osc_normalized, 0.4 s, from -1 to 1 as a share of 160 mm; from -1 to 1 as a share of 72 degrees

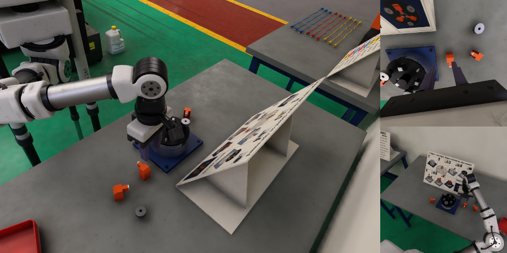R 742 29 954, 0 0 -100, 23 -97 0, 38. Base. Camera 1065 -232 1467, -44 55 -71, 70 70 12

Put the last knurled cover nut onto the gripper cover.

[0.296, -0.350, -0.112, -0.002, -0.002, 0.471, 0.30, 0.000, 0.000, 0.000]
